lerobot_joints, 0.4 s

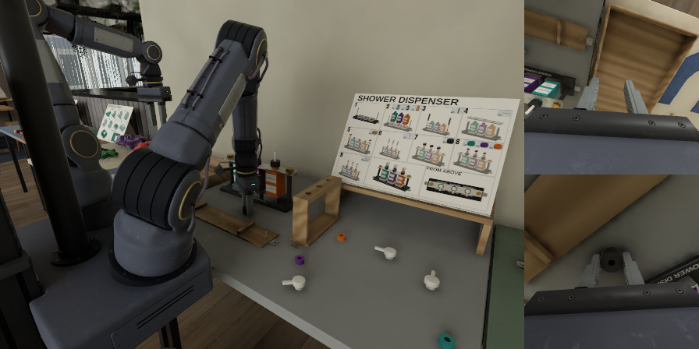R joints -24 54 -4 99 -25 37 73, 452 -35 17, 0 0 -100, 50 87 0, 33. L joints 20 1 19 104 -21 75 15, 372 298 280, 0 0 -100, -19 98 0, 38. Torso joints 515. Base. Camera -163 -608 444, 72 60 -35, 63 -77 -2
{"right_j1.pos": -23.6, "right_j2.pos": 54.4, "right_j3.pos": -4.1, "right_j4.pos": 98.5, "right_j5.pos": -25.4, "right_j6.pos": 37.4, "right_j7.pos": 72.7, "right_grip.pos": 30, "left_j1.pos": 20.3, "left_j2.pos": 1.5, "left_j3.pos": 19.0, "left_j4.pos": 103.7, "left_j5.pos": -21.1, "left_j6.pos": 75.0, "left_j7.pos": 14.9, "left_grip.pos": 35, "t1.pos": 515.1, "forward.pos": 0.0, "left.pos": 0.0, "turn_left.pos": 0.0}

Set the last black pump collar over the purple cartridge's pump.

{"right_j1.pos": -23.7, "right_j2.pos": 51.7, "right_j3.pos": -3.1, "right_j4.pos": 98.6, "right_j5.pos": -25.1, "right_j6.pos": 40.2, "right_j7.pos": 70.8, "right_grip.pos": 20, "left_j1.pos": 20.3, "left_j2.pos": 1.4, "left_j3.pos": 19.0, "left_j4.pos": 103.8, "left_j5.pos": -21.1, "left_j6.pos": 75.0, "left_j7.pos": 14.9, "left_grip.pos": 35, "t1.pos": 515.2, "forward.pos": 0.0, "left.pos": 0.0, "turn_left.pos": 0.0}
